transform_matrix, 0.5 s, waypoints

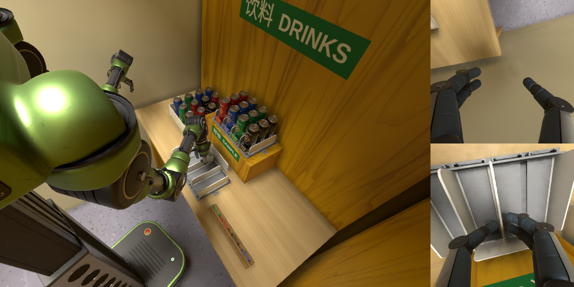R 527 -31 99, 8 13 -99, 33 93 15, 14, tips 0 -16 144, 12 15 146, -12 15 146. L 515 601 212, 19 18 -97, -82 58 -5, 72, tips 0 45 146, 12 -44 146, -12 -44 147. Base. Camera 45 -471 1010, 52 38 -77, 65 -76 6
right matrix: -0.939 0.334 0.082 0.527 0.342 0.931 0.129 -0.031 -0.033 0.149 -0.988 0.099; gripper: 0.014; thumb: 0.000 -0.016 0.144; index: 0.012 0.015 0.146; middle: -0.012 0.015 0.146
left matrix: -0.546 -0.816 0.188 0.515 -0.798 0.575 0.179 0.601 -0.254 -0.052 -0.966 0.212; gripper: 0.072; thumb: 0.000 0.045 0.146; index: 0.012 -0.044 0.146; middle: -0.012 -0.044 0.147
base: 0.000 0.000 0.000

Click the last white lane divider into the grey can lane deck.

right matrix: -0.642 0.713 0.281 0.564 0.758 0.646 0.092 -0.034 -0.115 0.272 -0.955 0.105; gripper: 0.015; thumb: 0.000 -0.017 0.145; index: 0.012 0.015 0.147; middle: -0.012 0.016 0.147
left matrix: -0.546 -0.816 0.187 0.516 -0.798 0.575 0.180 0.602 -0.255 -0.051 -0.966 0.211; gripper: 0.073; middle: -0.012 -0.044 0.146
